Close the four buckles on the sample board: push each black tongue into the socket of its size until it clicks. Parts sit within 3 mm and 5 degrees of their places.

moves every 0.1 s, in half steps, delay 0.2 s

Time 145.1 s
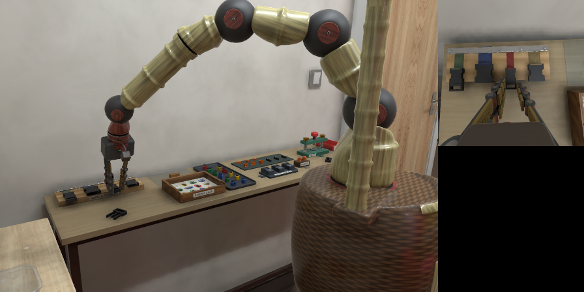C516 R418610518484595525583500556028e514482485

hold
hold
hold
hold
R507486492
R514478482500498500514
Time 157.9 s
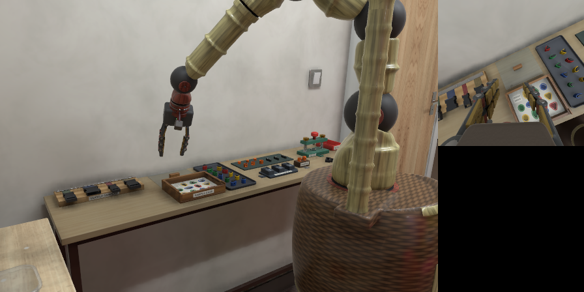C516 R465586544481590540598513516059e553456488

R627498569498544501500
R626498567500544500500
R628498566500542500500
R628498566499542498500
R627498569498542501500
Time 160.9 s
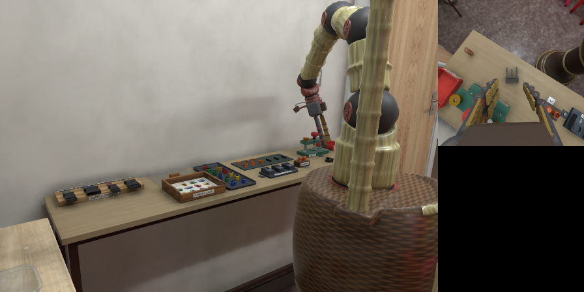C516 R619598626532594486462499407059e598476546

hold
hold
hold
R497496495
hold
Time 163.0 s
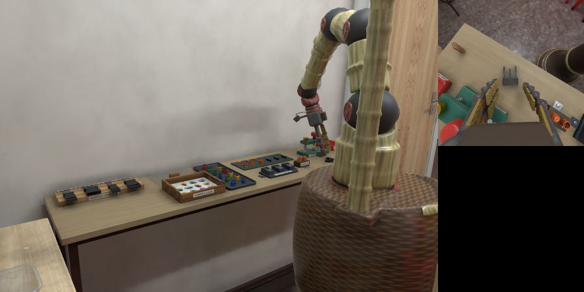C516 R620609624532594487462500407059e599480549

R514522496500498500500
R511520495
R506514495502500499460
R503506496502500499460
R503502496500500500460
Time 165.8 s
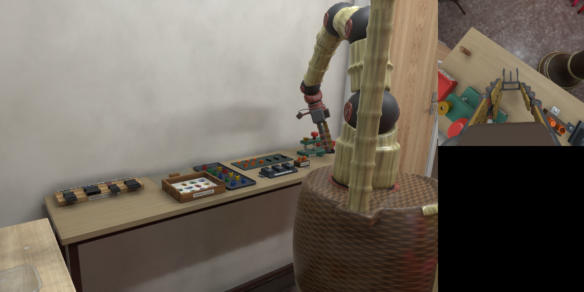C516 R622603623533594491470502405044e600475544

R383448429524462495500
R370476424523462498500
R366496421520462500500
R367500423514462502500
R367500419507462501500
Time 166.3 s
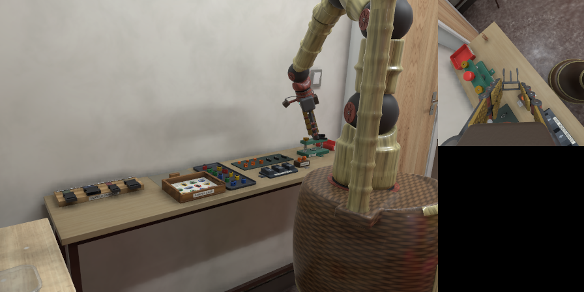C516 R600586610535591522502522403044e591457515

R364500418501462502500
R364500418498462501500
R365500419496462500500
R365498419496462500500
R363498420496460500500
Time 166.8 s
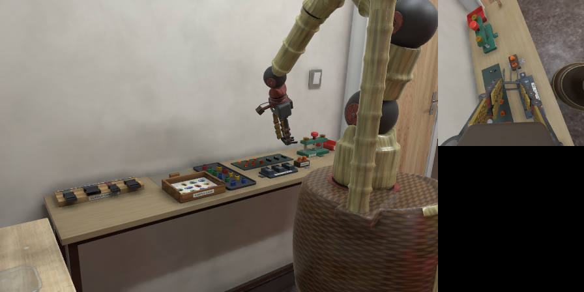C516 R565586590524589539535529411044e586454495

R364500418496460500500
R365500419496460502500
R365498419499462503500
R365498419501462502500
R364500418501460502500
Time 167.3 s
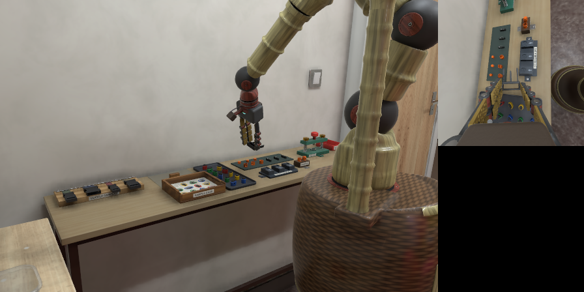C516 R530586569512589544564527428044e580453488

R363500420499460503500
R363498420499460503500
R363498420501460502500
R363498420503462501500
R363496420504462503500
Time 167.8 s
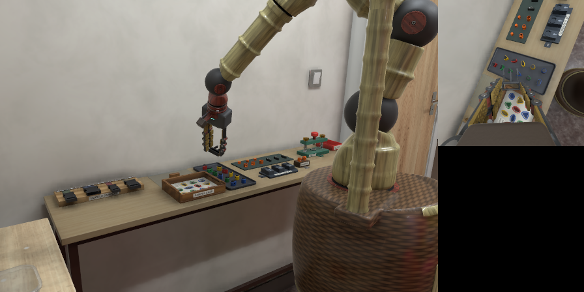C516 R495587548495588547584528455044e570455483

R363496420504460503500
R365498419504460503500
R365498419503460501500
R365496419501462497500
R365498419500462491500
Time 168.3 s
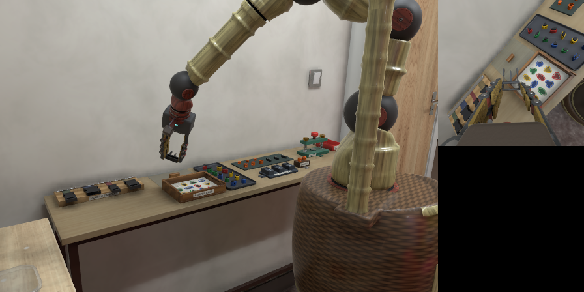C516 R460587527480587546595529487044e555460479

R366504421500460485500
R372524421500460480500
R384546422498460477500
R417566435498460477500
R451574457498460477500
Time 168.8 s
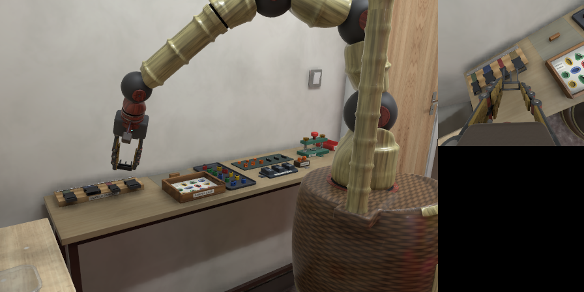C516 R429587508474588539596520517044e532468474

R475570479498466481500
R483558492496472486500
R486540504497480493500
R491528509498488496500
R495512509500494500500
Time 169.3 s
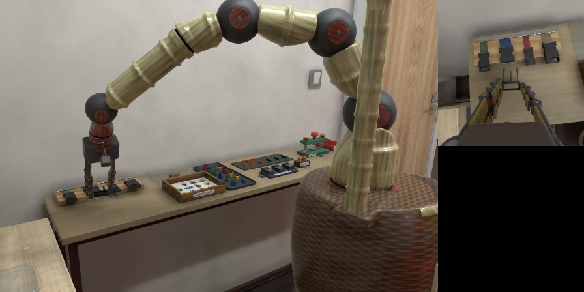C516 R412604496482593531588502547044e514483472

R500506504
hold
R503498501
hold
hold
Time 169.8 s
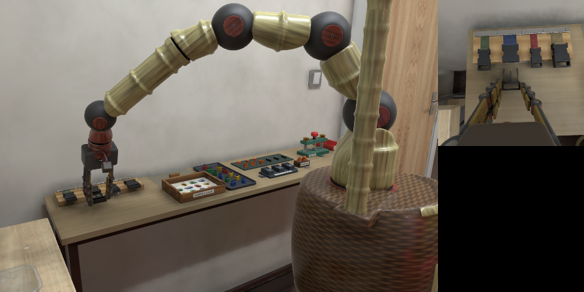C516 R410610497482594528584500554044e512487474

hold
hold
R504494500
R505494502
hold
hold
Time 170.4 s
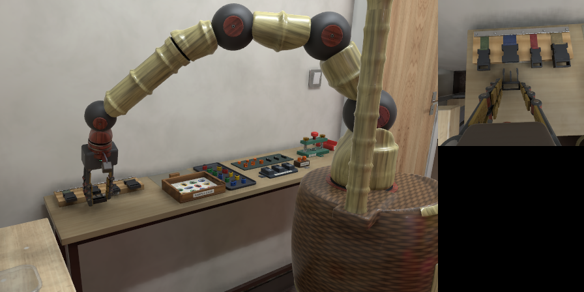C516 R410610497482594528584500554044e512487474

hold
hold
R504496500
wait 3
R497496508
R492498517503498501500
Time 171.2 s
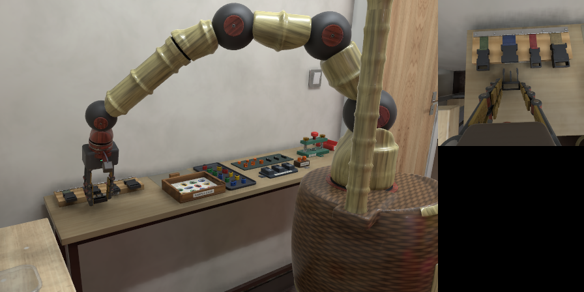C516 R411610497482594528584500554044e512486474

R491498519
R494496516
R494494511
R498496510
R501496506
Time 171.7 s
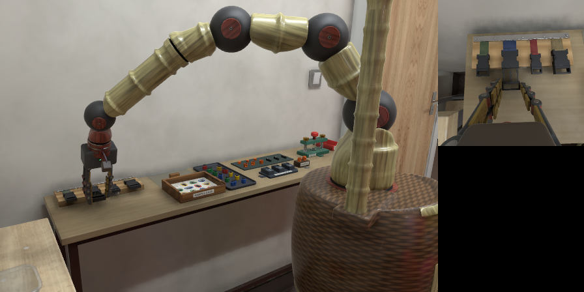C516 R408610501481594529584500555044e511488475

hold
hold
R497496508
R493496514
R490496520
R491496519
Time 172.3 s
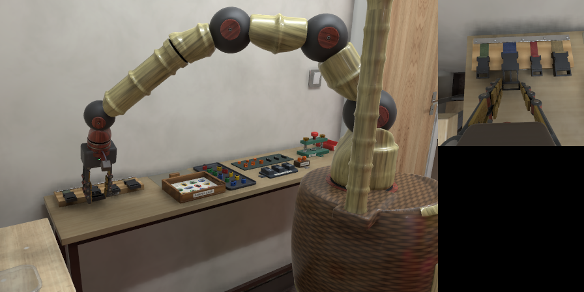C516 R408610502481594529583500555044e510489476

R491496519
R492496517
R491494518
R492494517
R492496517
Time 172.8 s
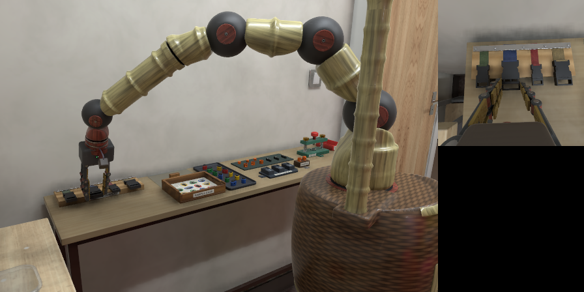C516 R404610507481594529583500555044e508491478

R491496519
R491496518
R492496515
R497496508
R501496502
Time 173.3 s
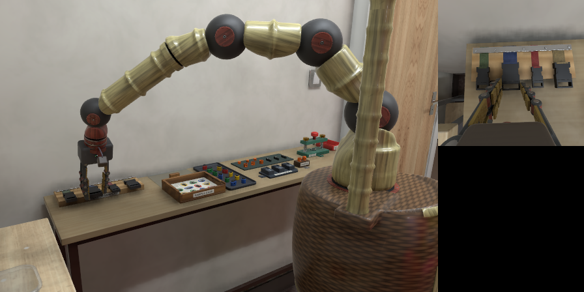C516 R404610508482594528583499555044e507493480

R505496497
R507496497504500503513
R507496497
R507496497501500502500
hold
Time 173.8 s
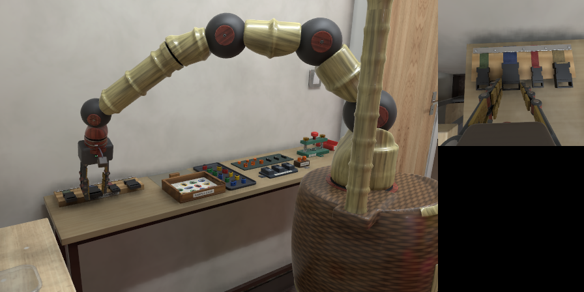C516 R404610508482594529583500555044e508491479

hold
hold
hold
R503496501
hold
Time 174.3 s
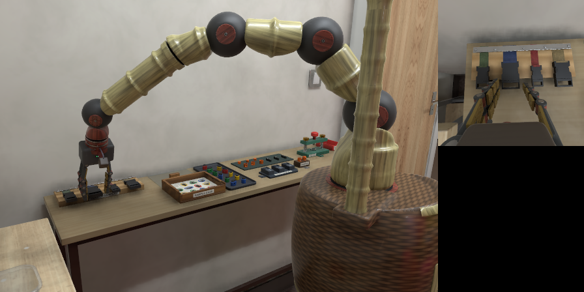C516 R404610507481594529583500555057e508491479

hold
R506486495
R510474489
R517456479506500504500
R522444472513500509540
R527428463519500513540
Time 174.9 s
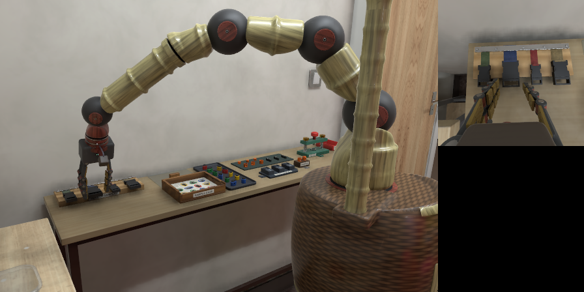C516 R405608506481594529583500555057e509489478

R531418457522500514540
R533414453524500513540
R533416453524502513540
R528428460521502512540
R523440469516500510536
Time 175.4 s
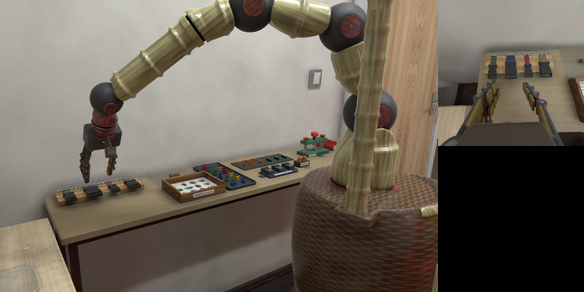C516 R412589496470584545583500555060e522476468

R518460481509500505500
R512470488505500502500
R508486494
hold
hold
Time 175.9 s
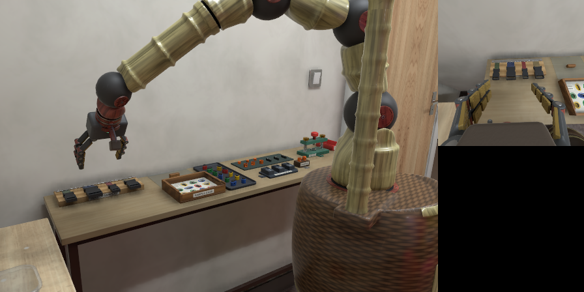C516 R416578489465577554583499555100e530470462

hold
hold
hold
hold
hold
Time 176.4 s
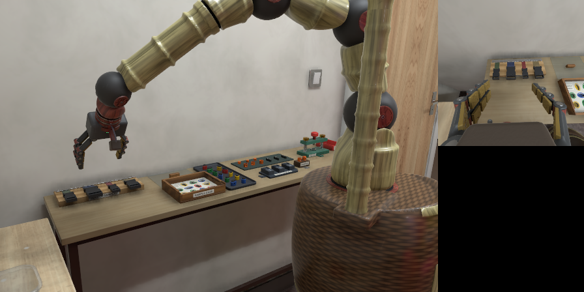C516 R416578489465577554583499555100e531469462

hold
hold
hold
hold
hold
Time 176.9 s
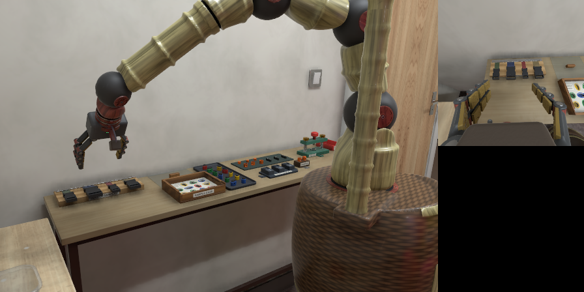C516 R416578489465577554583499555099e531469462

done
